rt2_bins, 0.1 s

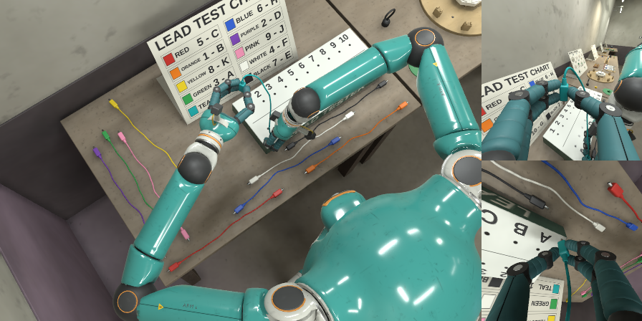R 447 -34 94, 16 26 -95, -56 82 13, 3, tips 0 -10 144, 12 13 147, -12 8 145. L 525 21 343, 49 -86 -14, -87 -50 0, 9, tips 0 16 145, 12 -10 146, -12 -9 146. Base. Camera 99 318 1351, 26 -18 -95, -59 -81 0

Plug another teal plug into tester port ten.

0 137 126 134 128 128 128 255 128 128 128 128 128 128 128 128 128 133 128 128 128 128 128 255 128 128 128 128 128 128 128 128 128 128 128 128
